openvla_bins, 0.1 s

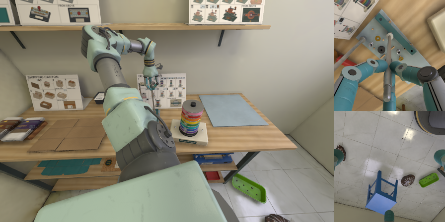R 395 579 -171, 1 76 65, 15 -65 75, 140, tips 0 -79 146, 67 39 146, -68 39 147. L -100 -154 742, 0 75 66, 97 16 -18, 4, tips 0 9 146, 10 -6 146, -8 -4 146. Base. Head 74 41. Camera 646, 0 -75 -66

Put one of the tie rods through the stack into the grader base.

128 128 128 128 128 128 250 128 128 128 128 128 128 128 128 128 141 132 118 128 123 123 2 128 128 128 128 128 128 128 128 128 128 128 128 128 128
